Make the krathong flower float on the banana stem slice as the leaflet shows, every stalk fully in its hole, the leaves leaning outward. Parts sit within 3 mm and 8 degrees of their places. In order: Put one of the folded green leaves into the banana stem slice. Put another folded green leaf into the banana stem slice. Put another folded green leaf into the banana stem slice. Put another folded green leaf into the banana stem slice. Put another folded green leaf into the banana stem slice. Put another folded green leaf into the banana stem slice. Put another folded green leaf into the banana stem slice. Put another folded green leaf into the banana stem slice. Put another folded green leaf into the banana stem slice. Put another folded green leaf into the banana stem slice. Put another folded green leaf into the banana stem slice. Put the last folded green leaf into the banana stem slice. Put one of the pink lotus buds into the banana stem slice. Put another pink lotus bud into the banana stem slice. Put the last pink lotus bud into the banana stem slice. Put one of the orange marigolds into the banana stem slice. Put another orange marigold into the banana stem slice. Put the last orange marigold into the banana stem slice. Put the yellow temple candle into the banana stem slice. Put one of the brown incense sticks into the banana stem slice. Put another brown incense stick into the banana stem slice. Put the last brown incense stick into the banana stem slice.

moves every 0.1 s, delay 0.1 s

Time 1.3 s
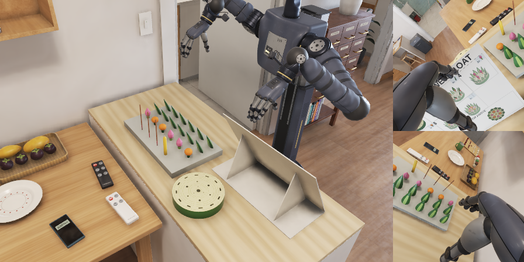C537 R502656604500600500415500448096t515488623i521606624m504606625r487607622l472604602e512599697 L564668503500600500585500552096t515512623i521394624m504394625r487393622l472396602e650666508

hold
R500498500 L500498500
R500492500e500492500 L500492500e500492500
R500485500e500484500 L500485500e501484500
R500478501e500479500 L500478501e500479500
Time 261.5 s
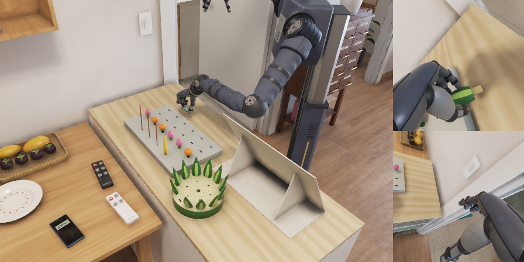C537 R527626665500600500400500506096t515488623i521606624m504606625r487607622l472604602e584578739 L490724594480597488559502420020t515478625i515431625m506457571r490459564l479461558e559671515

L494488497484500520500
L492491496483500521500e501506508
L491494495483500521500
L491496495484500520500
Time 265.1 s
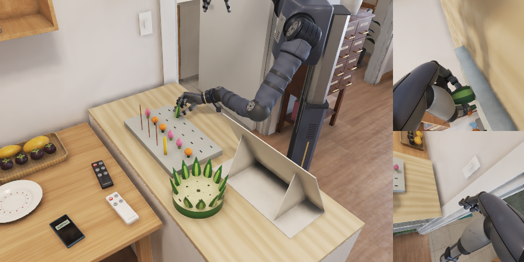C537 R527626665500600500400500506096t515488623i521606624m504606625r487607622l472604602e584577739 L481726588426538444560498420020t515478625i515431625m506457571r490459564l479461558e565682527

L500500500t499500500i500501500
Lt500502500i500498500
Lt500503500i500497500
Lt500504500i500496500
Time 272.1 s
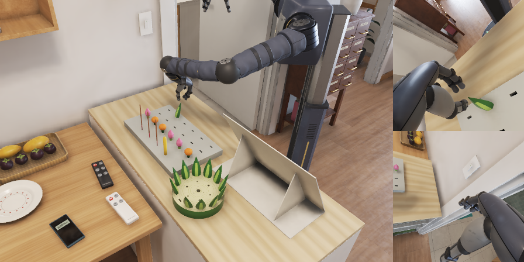C537 R527626665500600500400500506096t515488623i521606624m504606625r487607622l472604602e584577739 L486709591481598508419490442020t515471625i524436625m506436625r490459566l479461559e531640528

L500500499500500500500
hold
L500501499t500497500i500503500m500503500
L498507497t501492498i500503499m500503499r500500499
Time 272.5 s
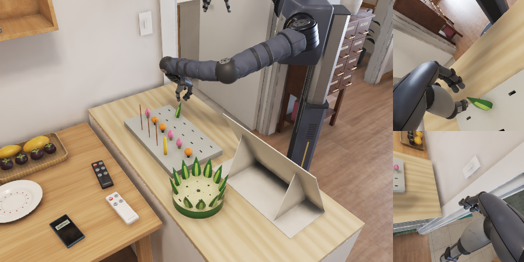C537 R527626665500600500400500506096t515488623i521606624m504606625r487607622l472604602e584577739 L486709591482598508419490442019t515470625i524436625m506436625r490459566l479461559e531641528

L495514495t500497500i500503500m500503500r500501500
L494519494t501493498i500503499m500503499r500500499
L494521494t500502501i500500501m500501501r499500500e499507508
L495519495
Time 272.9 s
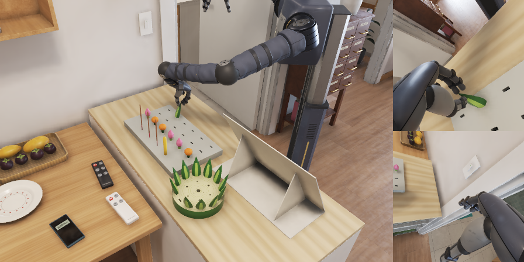C537 R527626665500600500400500506096t515488623i521606624m504606625r487607622l472604602e584577739 L484716589482598508419490442009t516464623i524440625m506440625r490460566l479461559e531644531

L495515497
L497511498
L498508499
Lr501500500
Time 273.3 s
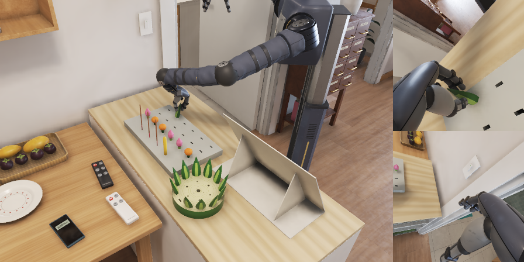C537 R527626665500600500400500506096t515488623i521606624m504606625r487607622l472604602e584578739 L482722588482598508419490442013t515467625i524438626m506439626r490460566l479461559e531646534

hold
hold
hold
Lt500495500i500506500m500505500
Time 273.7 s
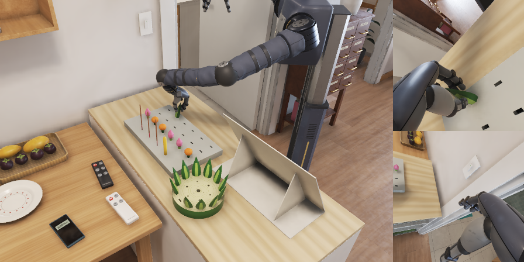C537 R527626665500600500400500506096t515488623i521606624m504606625r487607622l472604602e584578739 L482722588481598508419490442013t515467625i524438626m506439626r491460566l479461559e531646534

Lm500506500
Lt500495500i500507500m500506500
Lt500500499i500507499m500501499
Lt500494498i500503499m500503498
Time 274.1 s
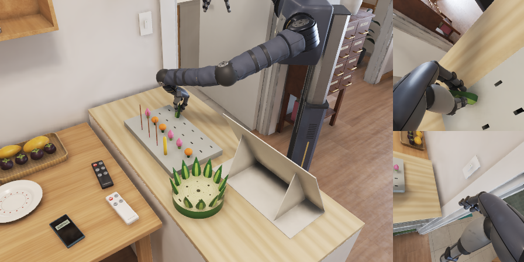C537 R527626665500600500400500506096t515488623i521606624m504606625r487607622l472604602e584578739 L482722588481598508419490442007t515466625i524445626m506443626r491460566l479461559e531646534

Lr499500498l500500498
Li499500499r500500497
Ll500500498
hold
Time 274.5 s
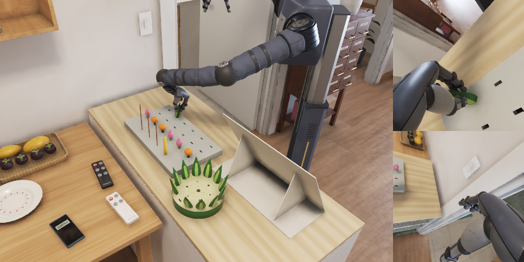C537 R527626665500600500400500506096t515488623i521606624m504606625r487607622l472604602e584578739 L482722588481598508419490442006t515465625i524444626m506443626r490460563l479461557e531646534

Lr500499498l500500498
hold
hold
L500500500500502500500
L500499499500504500500
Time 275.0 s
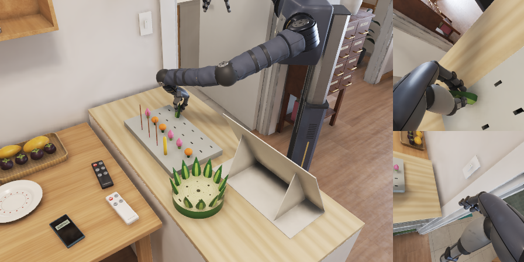C537 R527626665500600500400500506096t515488623i521606624m504606625r487607622l472604602e584578739 L482722588482598508419490443006t515465625i524444626m506443626r490459561l479461556e531646534

L500497499499504500500
L500495500499504500500
L500493500
L500492500
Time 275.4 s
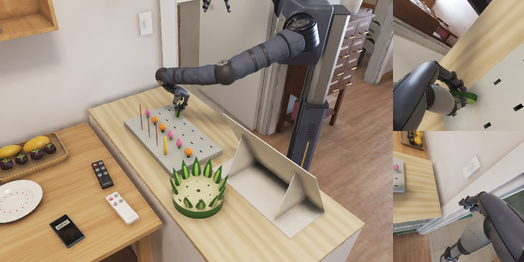C537 R527626665500600500400500506096t515488623i521606624m504606625r487607622l472604602e584578739 L482720587482598509416489447006t515465625i524444626m506443626r490459561l479461556e530645535

L501490500
L501490500
L500490499
L500492500
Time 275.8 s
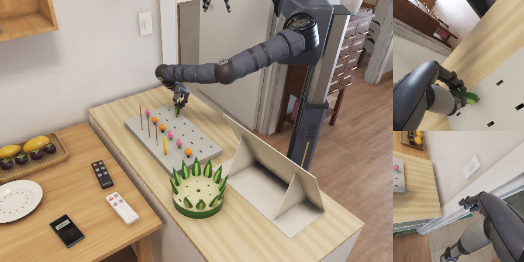C537 R527626665500600500400500506096t515488623i521606624m504606625r487607622l472604602e584578739 L482716587482598509416489447006t515465625i524444626m506443626r490459561l479461556e530643533

L500495500
hold
hold
hold
L500492498
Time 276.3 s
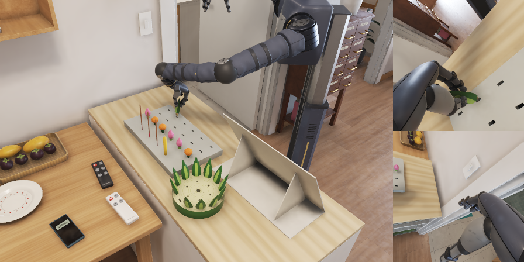C537 R527626665500600500400500506096t515488623i521606624m504606625r487607622l472604602e584578739 L482715587482598509416489447006t515465625i524444626m506443626r490459561l479461556e530643532

L500484494500499500500
L501479485500495500500e504486480
L501480475500491500500
L501482464500484500500
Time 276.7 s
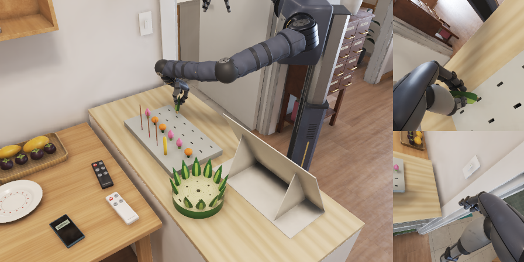C537 R527626665500600500400500506096t515488623i521606624m504606625r487607622l472604602e584577739 L482708583481598507419489443006t515465625i524444626m506443626r490459561l479461556e532638525

L502486457500477500500t501495498i500503499m500502499
L502489456500473500500
L502492459500472500500e526490461
L501493461500471500500
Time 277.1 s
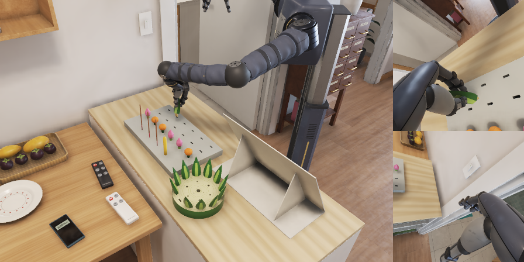C537 R527626665500600500400500506096t515488623i521606624m504606625r487607622l472604602e584578739 L483702565480598501443489419006t516465624i524444626m507443626r490459561l479461556e542635507

L501493461500471500500
L501494461500471500500
L501495460500471500500
L501494460500471500500
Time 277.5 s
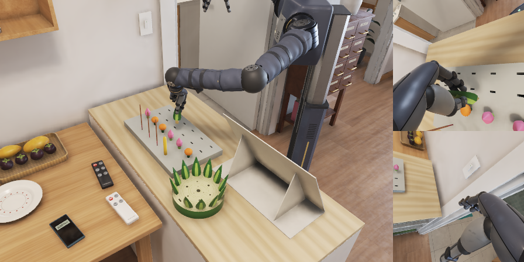C537 R527626665500600500400500506096t515488623i521606624m504606625r487607622l472604602e584578739 L483700548481598492482488402006t516465624i524444626m507443626r490459561l479461556e554632494

L501494460500471500500
L500494461499471500500e523488483
L500494461499471500500
L500494461500471500500
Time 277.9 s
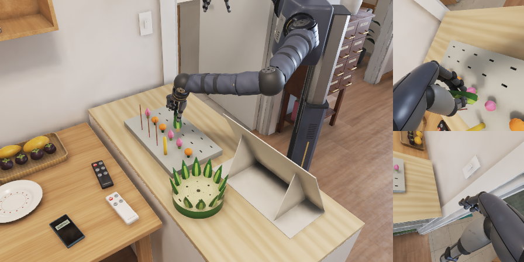C537 R527626665500600500400500506096t515488623i521606624m504606625r487607622l472604602e584578739 L484697531487598484525488404006t516465624i524444626m507443626r490459561l479461556e565627487

L501495460500471499500
L501494460500471499500
L500494460499471500500
L500494460499471500500
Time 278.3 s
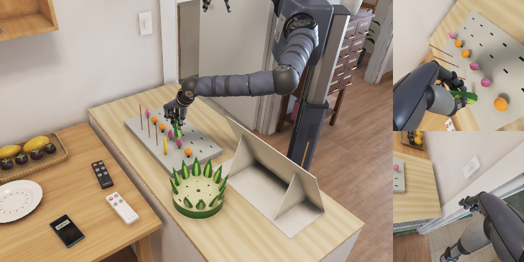C537 R527626665500600500400500506096t515488623i521606624m504606625r487607622l472604602e584578739 L484695513496598481563488423006t516465624i524444626m507443626r490459561l479461556e574624482

L500494460500471500500
L500494459500470500500
L500494459499470500500
L500494460499471499500
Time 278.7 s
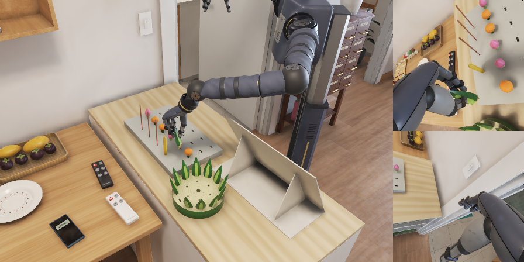C537 R527626665500600500400500506096t515488623i521606624m504606625r487607622l472604602e584578739 L485692496505598480590487458006t516465624i524444626m507443626r490459561l479461556e579623480

L500494459500471499500
L500494459500471500500
L500493459500471500500
L500494459499470500500e495497501
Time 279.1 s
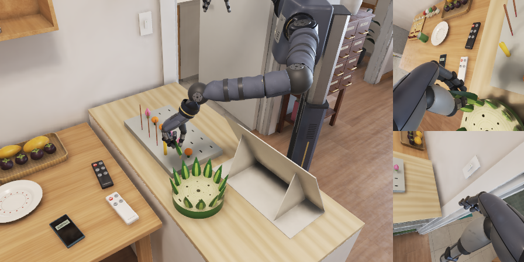C537 R527626665500600500400500506096t515488623i521606624m504606625r487607622l472604602e584578739 L485690478513598485599486499006t516465624i524444626m507443626r490459561l479461556e580622480

L500496458499471500500e492497502
L500499453500473500500e489498503
L501505449500476499500e487503506
L501520458500483500500
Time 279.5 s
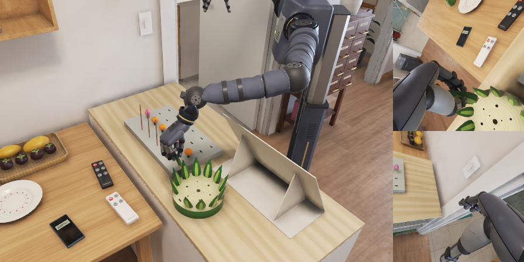C537 R527627665500600500400500506096t515488623i521606624m504606625r487607622l472604602e584577739 L486689459519598492591486540006t516465624i524444626m507443626r490459561l479461556e576622482

L501536473499492500500
L500541487499498500500
L500539497
L501532501
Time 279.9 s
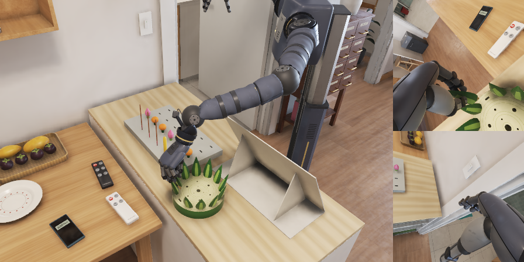C537 R527626665500600500400500506096t515488623i521606624m504606625r487607622l472604602e584577739 L486703448520598494585485550006t516465624i524444626m507443626r490459561l479461556e570628485

L501524501
L500513500
L500504500
hold
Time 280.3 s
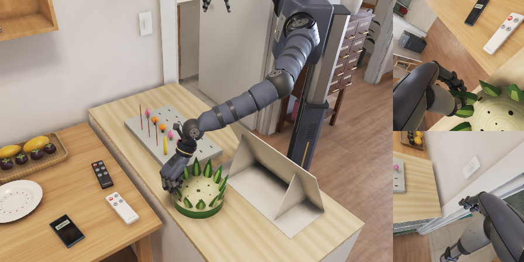C537 R527626665500600500400500506096t515488623i521606624m504606625r487607622l472604602e584577739 L486711449520598494586486550006t516465624i524444626m507443626r490459561l479461556e568631486

hold
L500501502
L500502503499500501500
L501503503498500502500
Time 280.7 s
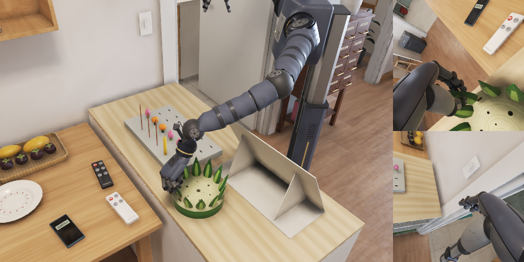C537 R527626665500600500400500506096t515488623i521606624m504606625r487607622l472604602e584577739 L486712449519598493586487550006t516465624i524444626m507443626r490459561l479461556e569631486

L501503502
L501503501
L500503500
L500503499
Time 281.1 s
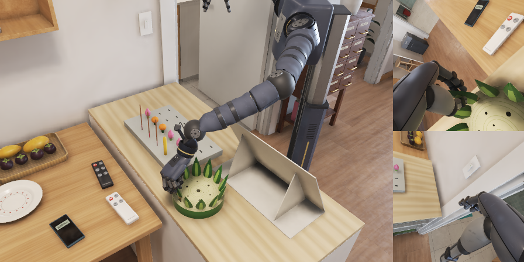C537 R527626665500600500400500506096t515488623i521606624m504606625r487607622l472604602e584577739 L486713450518598492586488550006t516465624i524444626m507443626r490459561l479461556e569631485

L500504499
L500504499
L500504500
L500502501
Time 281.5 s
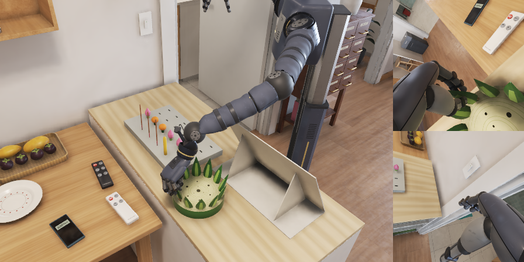C537 R527626665500600500400500506096t515488623i521606624m504606625r487607622l472604602e584577739 L486715449518598492586488550006t516465624i524444626m507443626r490459561l479461556e568632486

hold
hold
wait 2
L500505500
L500509500
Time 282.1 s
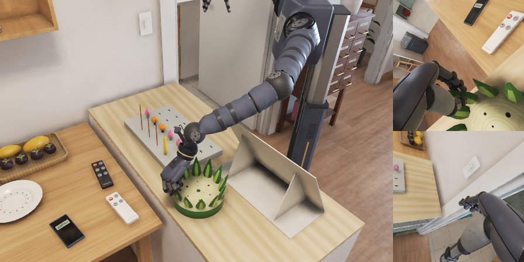C537 R527626665500600500400500506096t515488623i521606624m504606625r487607622l472604602e584577739 L486716449518598492586488550006t516465624i524444626m507443626r490459561l479461556e568632486

L500511501
L501509500
L501505500
L500501500
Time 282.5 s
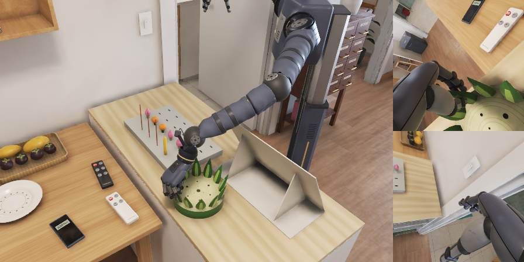C537 R527626665500600500400500506096t515488623i521606624m504606625r487607622l472604602e584577739 L486719450518598492586488550006t516465624i524444626m507443626r490459561l479461556e567634487

hold
hold
hold
hold
hold
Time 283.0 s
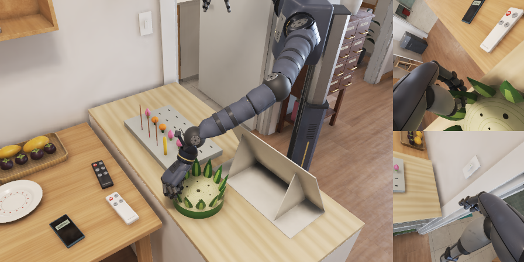C537 R527626665500600500400500506096t515488623i521606624m504606625r487607622l472604602e584577739 L486719450518598492586488550006t516465624i524444626m507443626r490459561l479461556e567634487

L499501500
hold
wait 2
L500500500t501497500i499502500m500501500
L500499500t501500500i500500501m500501500
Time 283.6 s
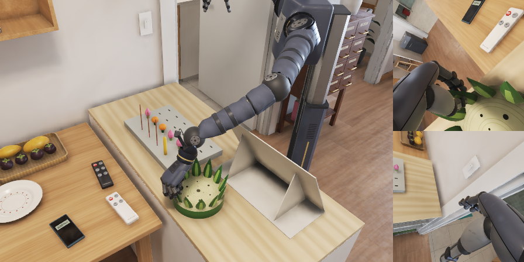C537 R527626665500600500400500506096t515488623i521606624m504606625r487607622l472604602e584577739 L486719450518598492586488550006t516465624i524444626m507443626r490459561l479461556e567634487

L500498500t500501500i500498500m500498500
L500496500t500503499i500497499m500497499
L499492499t500504499i500496499m500495499
L497487497t500505500i500493500m500494500r500500501l500500501e499491499
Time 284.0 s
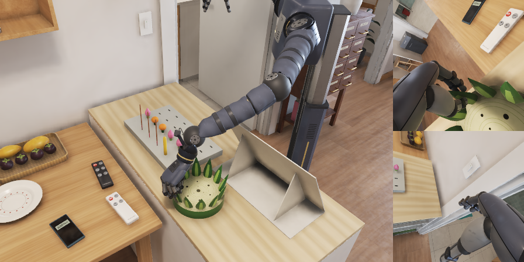C537 R527626665500600500400500506096t515488623i521606624m504606625r487607622l472604602e584577739 L486718449518598492586488550012t516468624i524442625m507440625r490459561l479461556e567633487

L496482497t500503500i500494500r500500502l500500502e499490498
L495477497
L494470501500499500500t499500500r500500502l500500502
L493466508500498501500r500500502
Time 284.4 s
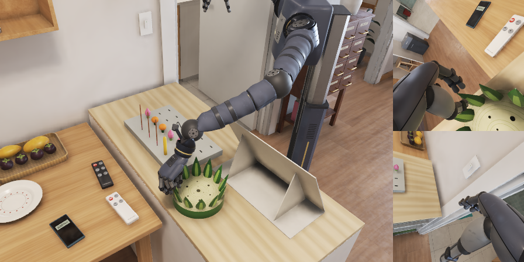C537 R527626665500600500400500506096t515488623i521606624m504606625r487607622l472604602e584578739 L483708449518598492586488551020t516471624i524436625m507436625r490459564l478461558e568629486

L495473527501493502500l500500502
L499484546501487502500r500501501l501500501
L501493558501483503500r500501501l501500501
L502499562501480504500
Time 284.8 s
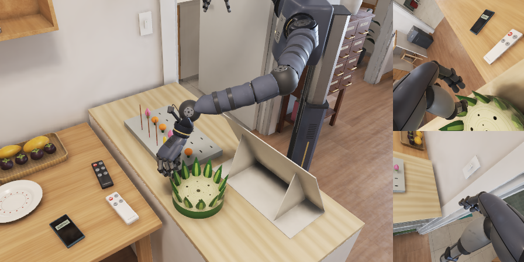C537 R527626665500600500400500506096t515488623i521606624m504606625r487607622l472604602e584578739 L482700466515599496576491564020t515471624i524436625m507436625r491460565l479461559e571625484

L503503564501479505500e492500504
L504504565501479505500e484502508
L504504564501479505500e480505511
L504505564500479504500e473508516
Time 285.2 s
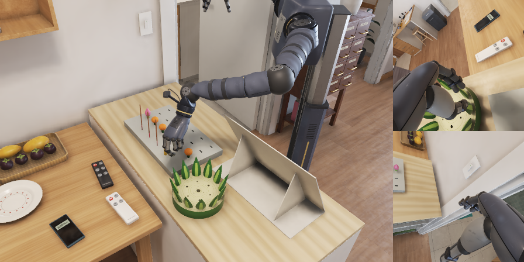C537 R527626665500600500400500506096t515488623i521606624m504606625r487607622l472604602e584577739 L484701493507600500554496584020t515471624i524436625m507436625r491460566l479461559e566626486

L504507562500480504500
L503509560500481503500
L504513552500484502500
L503517543499488502500
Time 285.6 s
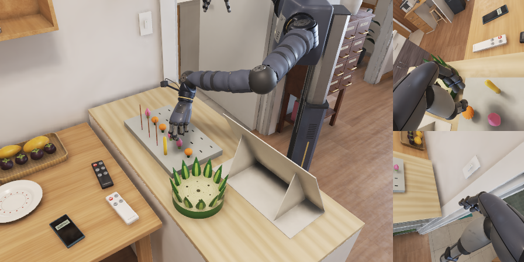C537 R527626665500600500400500506096t515488623i521606624m504606625r487607622l472604602e584578739 L485704518501600501529499596020t515471624i524436625m507436625r491460566l479461559e553632496

L502522528499493501500
L502523516500497500500
L501515506
hold
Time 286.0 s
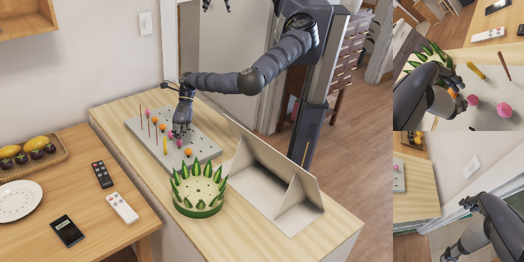C537 R527626665500600500400500506096t515488623i521606624m504606625r487607622l472604602e584578739 L485713526500600500522500597020t515471624i524436625m507436625r491460566l479461559e548638501

L500500500
hold
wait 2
L500500500
Le503508500
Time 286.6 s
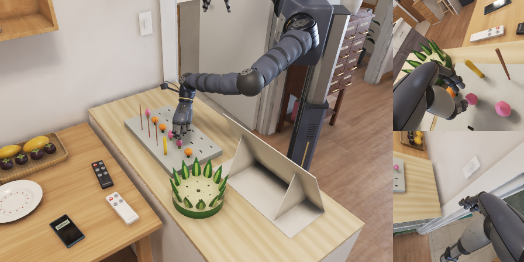C537 R527626665500600500400500506096t515488623i521606624m504606625r487607622l472604602e584578739 L485713526500600500523500597020t515471624i524436625m507436625r491460566l479461559e548638501

Le507517500
Le508519500
Le507517501
Le507518502
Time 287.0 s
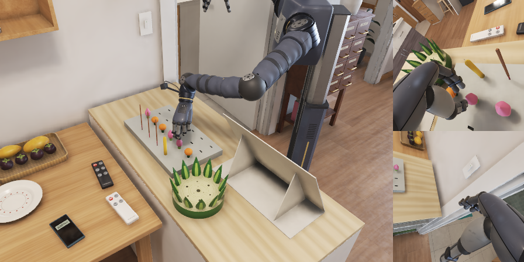C537 R527627665500600500400500506096t515488623i521606624m504606625r487607622l472604602e584578739 L485713526500600500523500597020t515471624i524436625m507436625r491460566l479461559e551645502

Le508517502
hold
hold
hold
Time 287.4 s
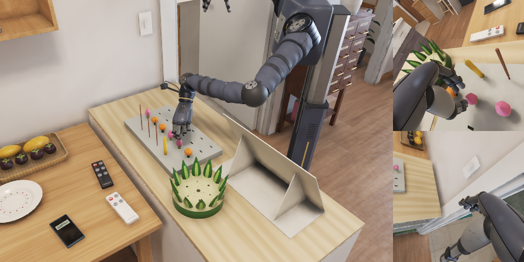C537 R527626665500600500400500506096t515488623i521606624m504606625r487607622l472604602e584577739 L485713526500600500523500597020t515471624i524436625m507436625r491460566l479461559e553649502

L500506501t500506500i500495500m500494500
L500513502500499501500
L500518502
L500518501
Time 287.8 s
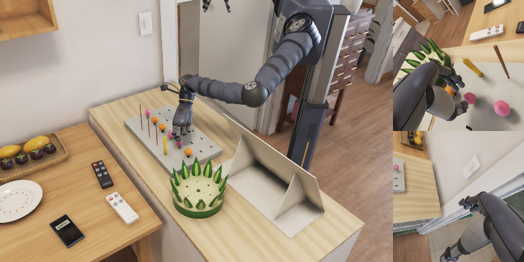C537 R527626665500600500400500506096t515488623i521606624m504606625r487607622l472604602e584577739 L485716526500600500522500598029t515476624i524431625m507431625r491460566l479461559e553651503

L500516500
L500513500
L500509500
L500506500
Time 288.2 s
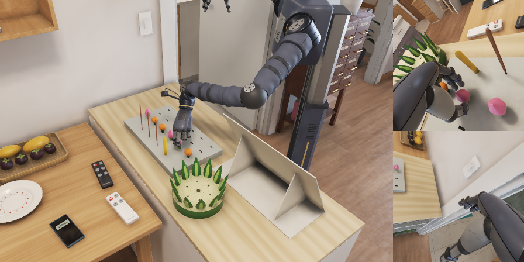C537 R527626665500600500400500506096t515488623i521606624m504606625r487607622l472604602e584577739 L485723527500600500522500598031t515476624i524431625m507430625r491460566l479461559e553654505

L500503500
hold
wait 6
Lt500496500i500505500m500505500
hold
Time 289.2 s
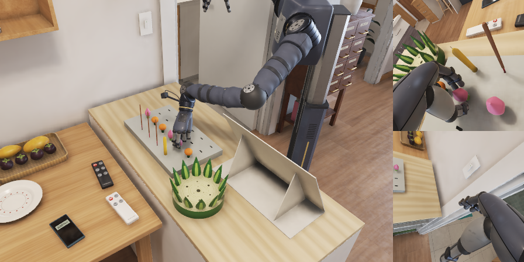C537 R527626665500600500400500506096t515488623i521606624m504606625r487607622l472604602e584577739 L485724527500600500522500598031t515476624i524431625m507430625r491460566l479461559e553654505

Lt500496500i500505500m500505500
Lt500497500i500505500m500506500
L501500500t500497500i500505500
Lt500502500i499505500m500500499
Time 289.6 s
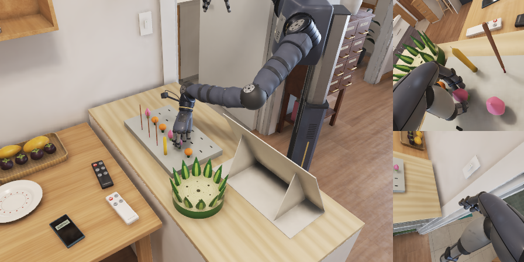C537 R527626665500600500400500506096t515488623i521606624m504606625r487607622l472604602e584577739 L485724527499600500522500598021t515473624i524437626m507436626r491460566l479461559e553654505

L500498500t500498500i499501500m499502499
L500496500t501495499m499503499r499500498l500500499
L500493500i500501499l500500498
L500491500m500503499r500500497l500500497
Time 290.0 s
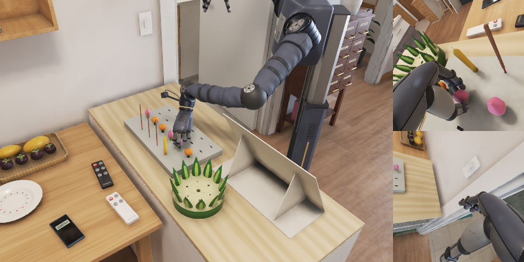C537 R527626665500600500400500506096t515488623i521606624m504606625r487607622l472604602e584577739 L485723526500600500522500598021t515473624i524438626m506437626r490460565l479461559e553653505

L500487500t500496499r500499498
L500483500r500499498
L500475499500501500500
L501467497e501484490
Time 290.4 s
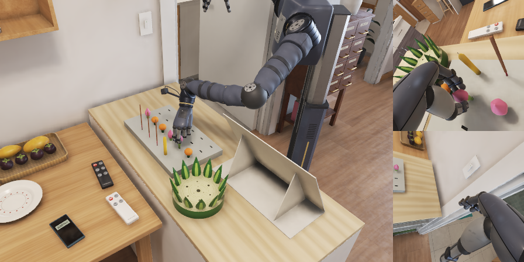C537 R527626665500600500400500506096t515488623i521606624m504606625r487607622l472604602e584577739 L485717527499600500522500598020t515473624i524438625m506437625r490459562l479461556e554651503

L505466486500506500500
L509472470500516500500
L513482458500524500500
L514490454500529500500
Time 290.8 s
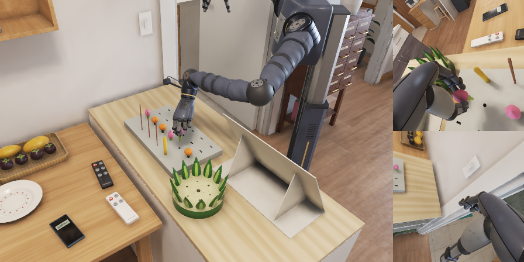C537 R527627665500600500400500506096t515488623i521606624m504606625r487607622l472604602e584577739 L488704518499600500538500593020t515473624i524438625m506437625r490459562l479461556e564641491

L514495454500531500500
L513498454500532500500
L513500455501532500500
L513501455501532500500
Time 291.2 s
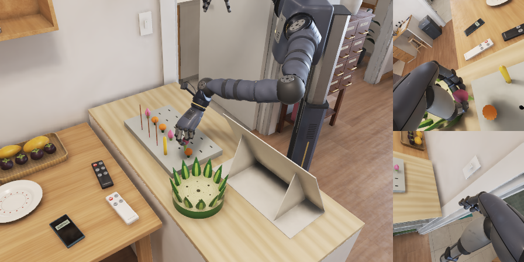C537 R527626665500600500400500506096t515488623i521606624m504606625r487607622l472604602e584577739 L494702498500600500575500566020t515473624i524438625m506437625r490459562l479461556e584628480

L513501457501530501500
L511500461500527501500
L510501465500524500500t499496499m500503499l500499499
L508500470500521500500
